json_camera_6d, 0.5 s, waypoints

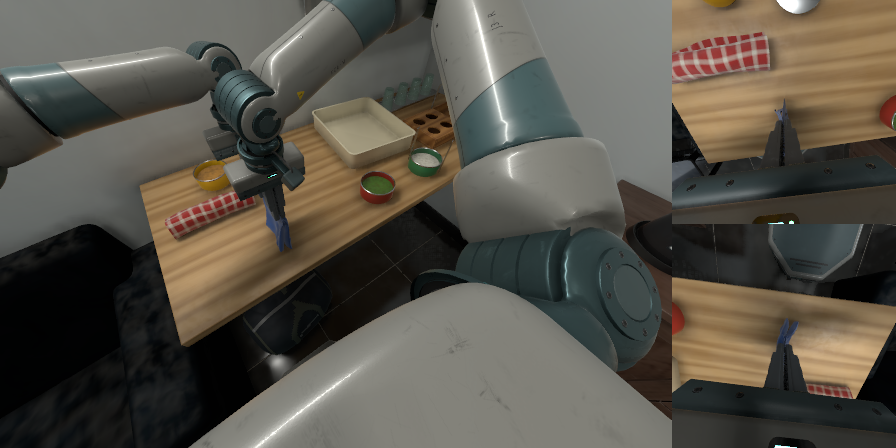R -135 -26 522, -9 49 87, -83 44 -34, 3. L -185 -84 564, 7 68 73, 83 -44 33, 3. Base. Head -34 54. Camera 545, 0 -59 -81
{"right": {"position": [-0.135, -0.026, 0.522], "rotation": [0.550, 0.749, -0.370, -0.831, 0.443, -0.337], "gripper": 0.003}, "left": {"position": [-0.185, -0.084, 0.564], "rotation": [-0.550, -0.579, 0.602, 0.832, -0.445, 0.333], "gripper": 0.003}, "base": [0.000, 0.000, 0.000], "head": [-0.591, 0.934]}

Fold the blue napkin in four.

{"right": {"position": [-0.097, -0.063, 0.515], "rotation": [0.550, 0.747, -0.372, -0.831, 0.446, -0.332], "gripper": 0.005}, "left": {"position": [-0.146, -0.122, 0.557], "rotation": [-0.550, -0.581, 0.599, 0.831, -0.448, 0.329], "gripper": 0.006}, "base": [0.000, 0.000, 0.000], "head": [-0.591, 0.934]}
